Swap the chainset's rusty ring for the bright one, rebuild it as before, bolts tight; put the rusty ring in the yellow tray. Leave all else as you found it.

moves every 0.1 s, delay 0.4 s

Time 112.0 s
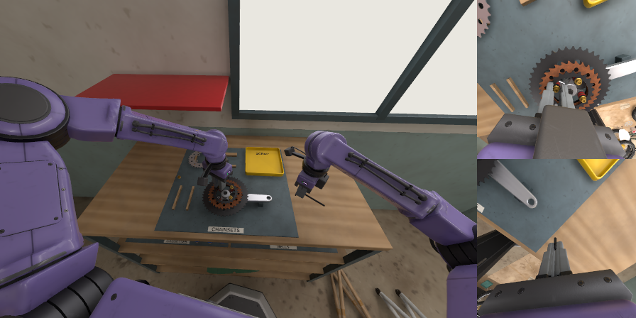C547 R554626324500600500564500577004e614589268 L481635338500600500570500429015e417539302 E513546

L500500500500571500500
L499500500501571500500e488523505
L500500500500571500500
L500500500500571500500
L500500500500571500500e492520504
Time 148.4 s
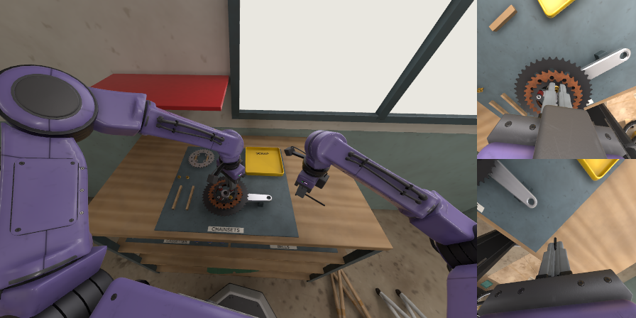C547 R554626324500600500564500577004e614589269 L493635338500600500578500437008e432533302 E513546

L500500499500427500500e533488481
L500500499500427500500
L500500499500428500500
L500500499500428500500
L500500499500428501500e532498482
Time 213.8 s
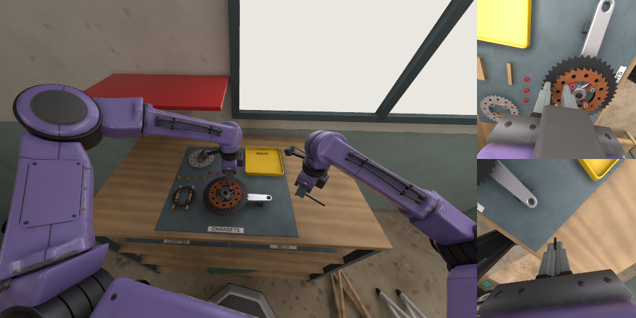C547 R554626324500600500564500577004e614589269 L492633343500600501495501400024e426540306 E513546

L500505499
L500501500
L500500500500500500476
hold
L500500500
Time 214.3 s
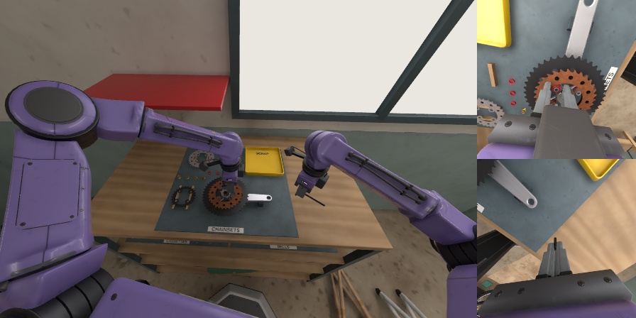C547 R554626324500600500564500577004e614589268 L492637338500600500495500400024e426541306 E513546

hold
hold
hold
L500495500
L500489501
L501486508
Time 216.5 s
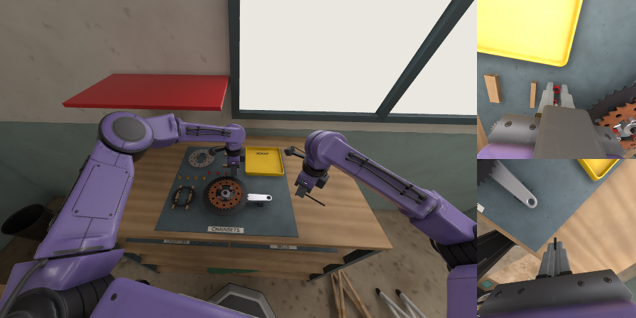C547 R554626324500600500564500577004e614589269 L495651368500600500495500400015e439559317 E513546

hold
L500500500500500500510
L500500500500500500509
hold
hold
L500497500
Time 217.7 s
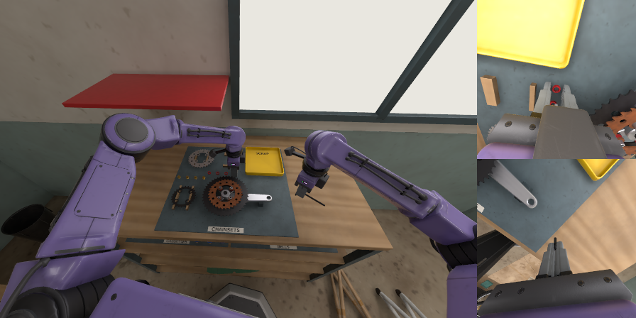C547 R554626324500600500564500577004e614589268 L495650368500600501495501400024e439558316 E513546

L492468455
L489479444
L489489438e473473479
L488494436e474477479
L488497435e477480479
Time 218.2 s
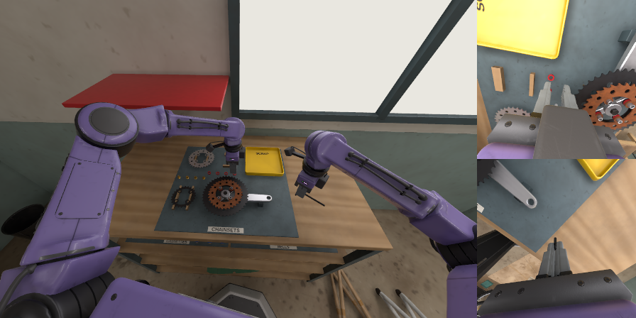C547 R554626324500600500564500577004e614589268 L494638362500600501495501400024e433550313 E513546

L489499440e481483481
L491501448
L493504462
L495508475
L497509486
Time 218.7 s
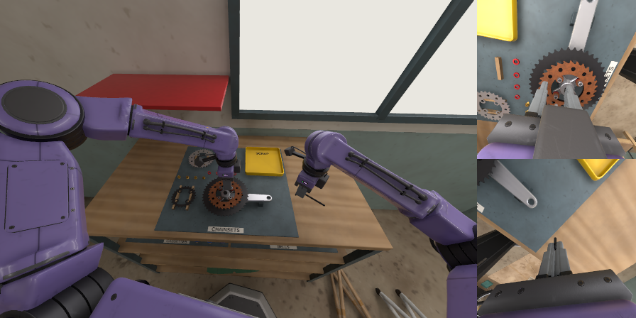C547 R554626324500600500564500577004e614589268 L489632333500600501495501400035e420536301 E513546

hold
hold
hold
hold
hold
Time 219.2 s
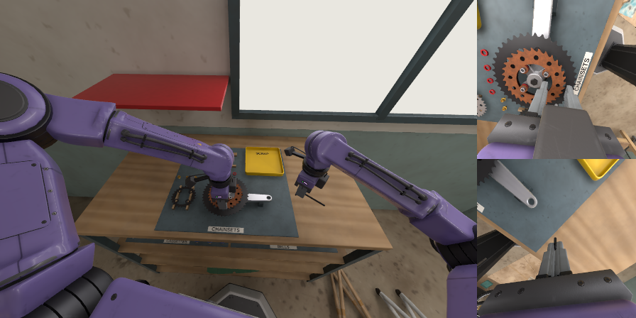C547 R554626324500600500564500577004e614589269 L486635320500600501495501400035e418534299 E513546

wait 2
L500505500
L500509500499500500500
L500509500
L500506500
L500505500
L500505500
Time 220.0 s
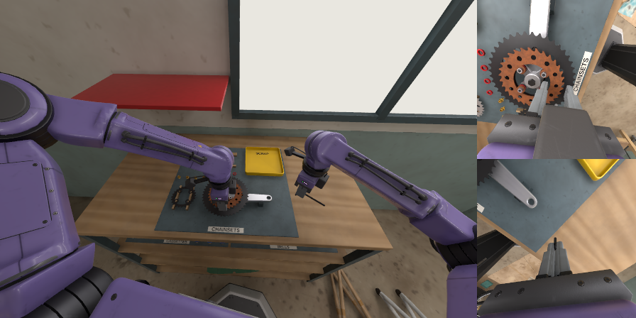C547 R554626324500600500564500577004e614589269 L486636320500600501495501400035e419535300 E513546

L500504500
hold
L500501500
hold
L500500500500500500465
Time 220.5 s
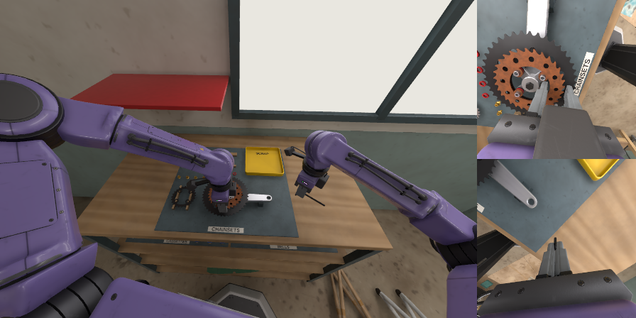C547 R554626324500600500564500577004e614589269 L486639320500600500495500400035e420536301 E513546

hold
hold
hold
L500500500
hold
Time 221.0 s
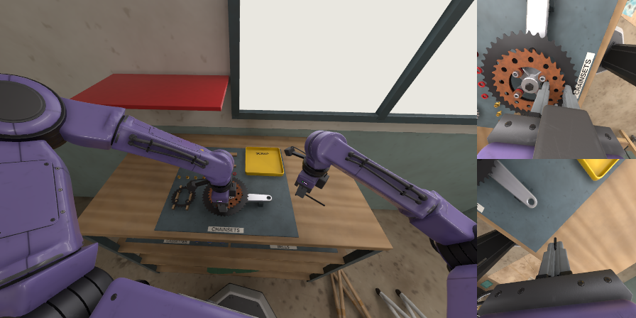C547 R554626324500600500564500577004e614589269 L486639320500600500495500400029e420536301 E513546

hold
L500496500
L500493500
L501489501
L501489502500502500500
L504489508500506500500
L509490515501512500500
L516493527501516500500e508512513
L522496537501519500500
L527499546500520500500
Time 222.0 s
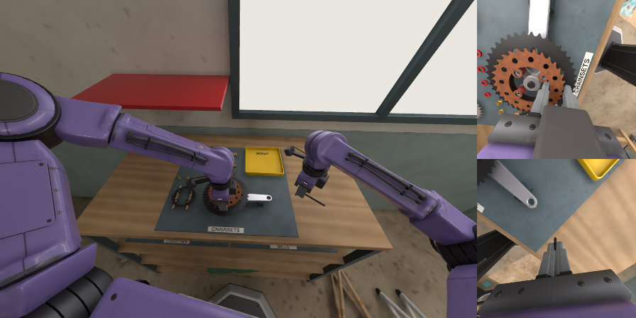C547 R554626324500600500564500577004e614589269 L486636320500600499494499400029e419535300 E513546

L530500552500520500500
L532503555501519500500
L532506555501519499500e536532522
L532511555501518499500e537537520
L532516554501518499500e541541518
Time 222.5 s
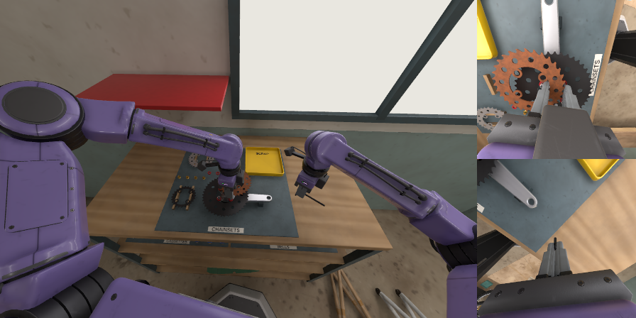C547 R554626324500600500564500577004e614589268 L495634335500600499468499405029e427542308 E513546

L532519554502518499500e547543514
L531520553502518499500e550546508
L527518546502516499500
L521515536502513500500
L513509521502508500500
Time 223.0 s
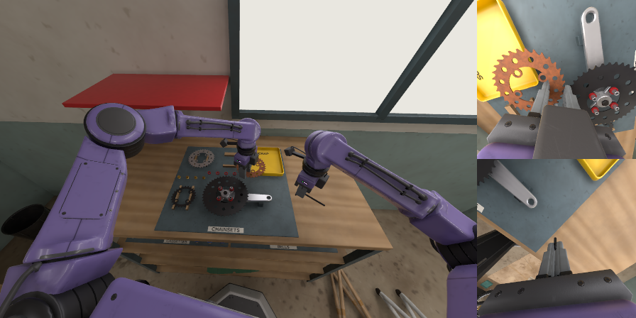C547 R554626324500600500564500577004e614589268 L509638359500600498442498418029e445559316 E513546

L506504510501504500500
hold
hold
hold
hold
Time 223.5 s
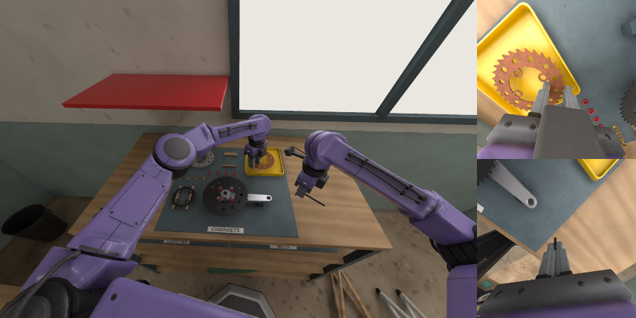C547 R554626324500600500564500577004e614589268 L518645375500600499428499431029e461573316 E513546

L500506500
L500511499
L500516499
L500516500
L500512501
L500508500
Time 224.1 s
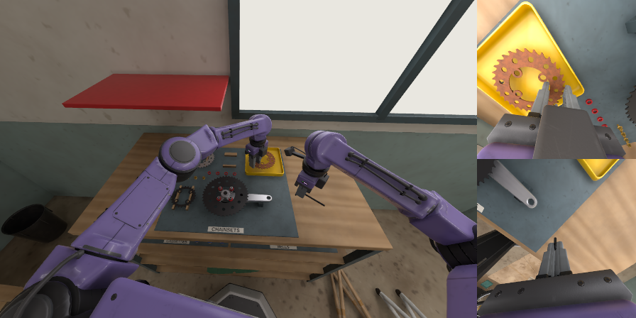C547 R554626324500600500564500577004e614589269 L519646376500600499427499432029e463575316 E513546

hold
hold
hold
hold
L500501500500500500510
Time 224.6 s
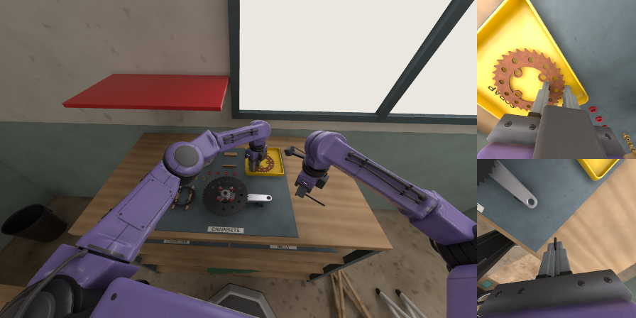C547 R554626324500600500564500577004e614589268 L519652376500600500427499432029e464578316 E513546

L500501500500500500506
hold
hold
L500498500
L500493500
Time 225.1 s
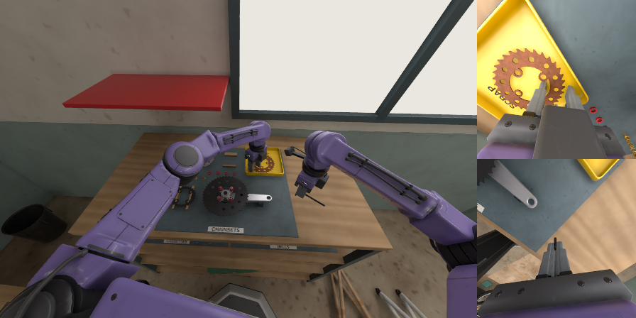C547 R554626324500600500564500577004e614589269 L519652376500600500427500432035e464578316 E513546

L500487500
L500484500
L494485500500497500500
L485488500500491500500
L471493501500486500500
L457497502500483500500e456482506
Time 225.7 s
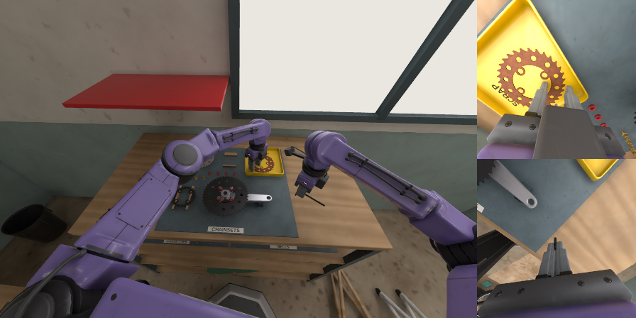C547 R554626324500600500564500577004e614589268 L519648376500600500427500432035e463576316 E513546

L445499502500482500500e449483506
L440499502500482500500
L438499502499483500500
L438500502499484500500
L438500502499485500500
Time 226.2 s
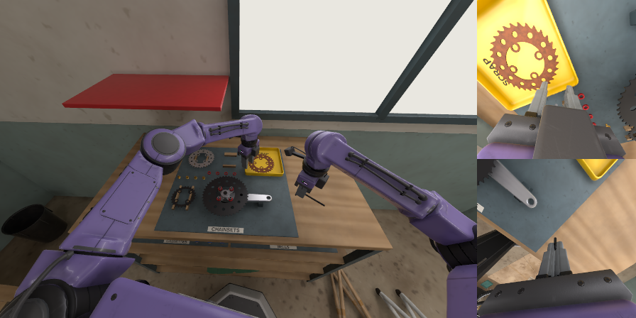C547 R554626324500600500564500577004e614589268 L505645377500600500442500419035e449568318 E513546

L438500502500484500500e454493491
L438500502500484500500
L439500502500483500500
L445500501499483501500
L456499501499484501500
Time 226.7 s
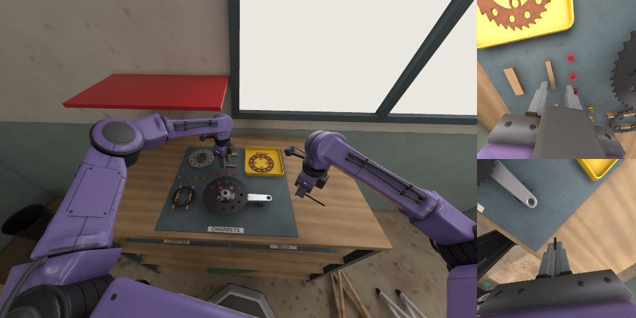C547 R554626324500600500564500577004e614589268 L477645378500600500464500407035e427562316 E513546

L469501500499487500500
L479503501500489500500
L487505501500492500500
hold
hold
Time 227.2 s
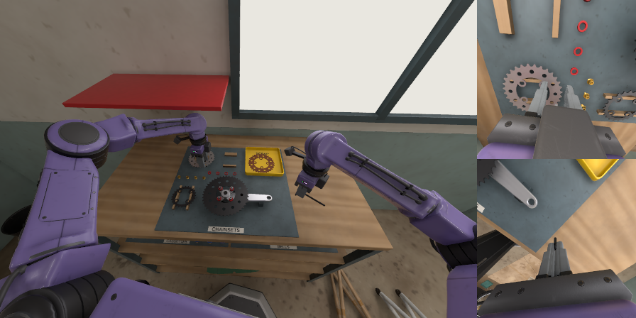C547 R554626324500600500564500577004e614589269 L455645378500600500488500401035e414560312 E513546

hold
hold
hold
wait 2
L500503499500500501500
L500507499
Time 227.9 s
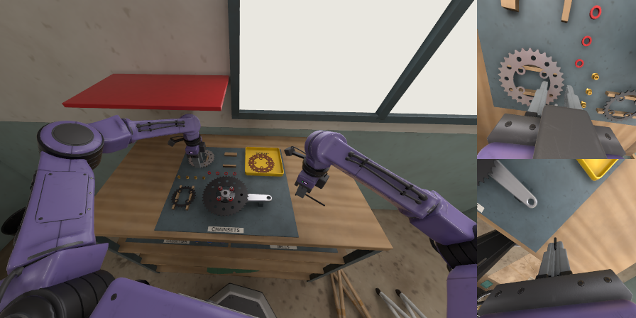C547 R554626324500600500564500577004e614589269 L452646379500600500495500400035e412560311 E513546

L500507499
L500505500
L500504500
L500505500
L500505500
L500503501501500500500
hold
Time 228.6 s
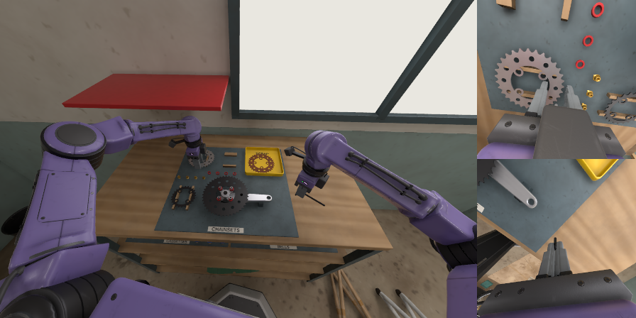C547 R554626324500600500564500577004e614589268 L452649379500600500495500400035e413561312 E513546

hold
hold
L500500500500500500465
hold
hold
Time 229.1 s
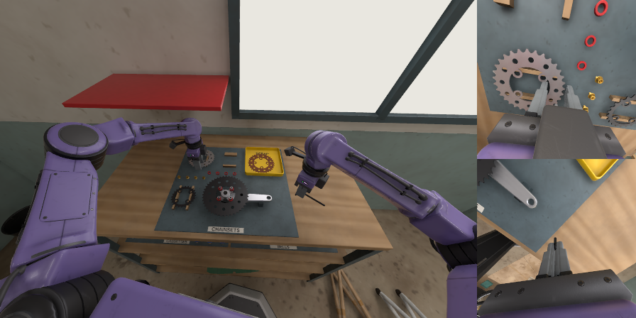C547 R554626324500600500564500577004e614589269 L452650379500600500495500400035e413562312 E513546

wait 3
L500494499e497500499
L501488498e495497497
L504483492
L510481483
L518480469
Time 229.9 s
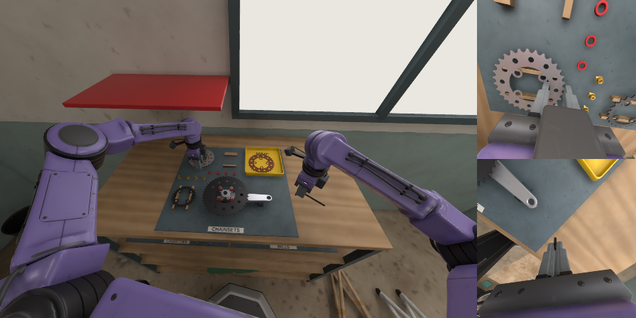C547 R554626324500600500564500577004e614589269 L452650379500600500495500400029e413562312 E513546

L525479458
L529479450
L531480446e492478485
L532481444
L532483443
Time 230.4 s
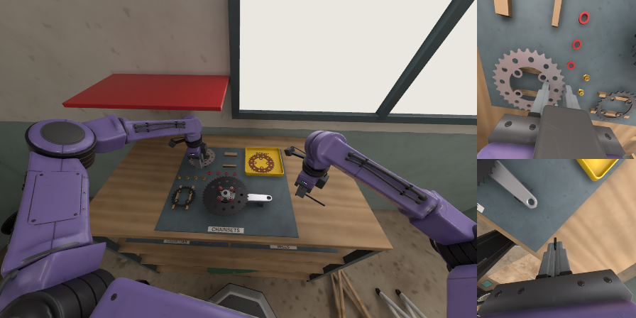C547 R554626324500600500564500577004e614589268 L456643371500600501495501400029e409555308 E513546

L533487443
L533492442
L533497443e512484496
L532499445e514486498
L527502454
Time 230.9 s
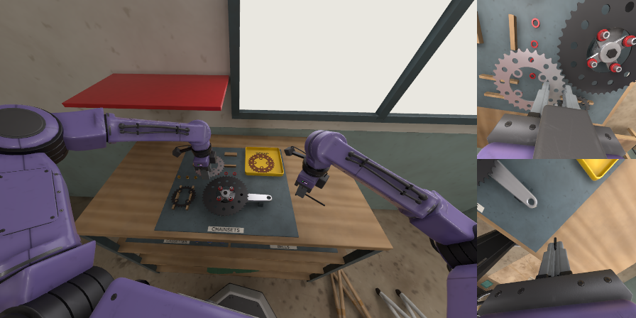C547 R554626324500600500564500577004e614589269 L470634348499600501495501400029e408545302 E513546

L521504464
L513508477
L508510486
hold
hold
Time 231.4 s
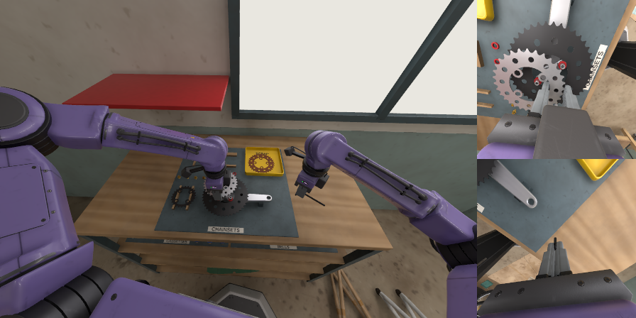C547 R554626324500600500564500577004e614589269 L483634325499600501495501400029e414538301 E513546

L500500499
L500500499
hold
hold
hold
